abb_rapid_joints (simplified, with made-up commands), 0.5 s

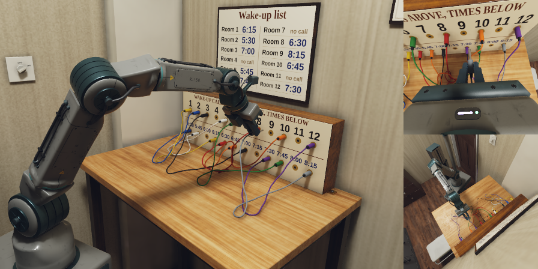R joints 85 29 65 86 -25 42 -2, 571 -374 190, 61 -20 -77, -31 -95 1, 13. Torso joints 304. Camera -379 -719 497, 83 47 -31, 49 -87 2
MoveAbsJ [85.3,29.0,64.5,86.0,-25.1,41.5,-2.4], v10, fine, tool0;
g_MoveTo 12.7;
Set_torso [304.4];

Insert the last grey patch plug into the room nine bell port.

MoveAbsJ [73.7,34.2,57.5,80.0,-30.5,41.0,2.4], v150, fine, tool0;
g_MoveTo 0.0;
